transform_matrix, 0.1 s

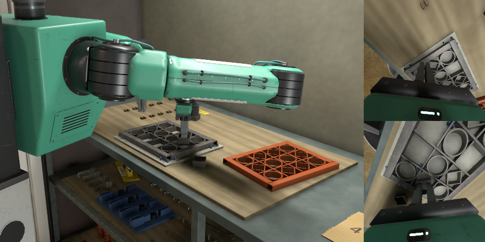R 464 -175 923, -1 0 -100, 88 48 -1, 13. L 520 49 964, 1 0 -100, 48 -88 0, 4. Base. Camera -596 -895 1422, 78 54 -33, 57 -82 1
right matrix: -0.483 0.876 -0.011 0.464 0.876 0.483 0.000 -0.175 0.005 -0.010 -1.000 0.923; gripper: 0.013
left matrix: 0.879 0.477 0.010 0.520 0.477 -0.879 0.000 0.049 0.008 0.005 -1.000 0.964; gripper: 0.004
base: 0.000 0.000 0.000

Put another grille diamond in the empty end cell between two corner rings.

right matrix: -0.483 0.876 -0.011 0.464 0.876 0.483 0.000 -0.175 0.006 -0.009 -1.000 0.917; gripper: 0.015
left matrix: 0.879 0.477 0.010 0.520 0.477 -0.879 0.000 0.049 0.009 0.005 -1.000 0.965; gripper: 0.007
